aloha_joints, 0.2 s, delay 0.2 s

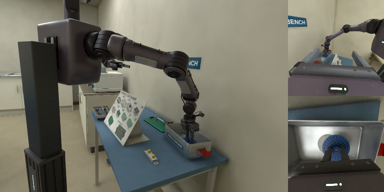R joints 66 64 -101 68 -49 -2 -55, 481 -508 63, 12 -7 -99, -50 -87 0, 27. L joints 67 58 -70 102 -29 57 -116, 466 42 469, -22 -97 -7, -98 22 4, 110. Torso joints 917. Base. Camera -399 -740 506, 81 54 -22, 56 -82 6
[1.175, 1.013, -1.216, 1.778, -0.514, 0.995, -2.029, 1.00, 1.155, 1.122, -1.760, 1.184, -0.859, -0.041, -0.957, 0.24, 0.917, 0.000, 0.000, 0.000]

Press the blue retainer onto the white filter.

[1.175, 1.013, -1.216, 1.777, -0.514, 0.995, -2.029, 1.00, 1.157, 1.113, -1.757, 1.183, -0.864, -0.046, -0.950, 0.00, 0.917, 0.000, 0.000, 0.000]
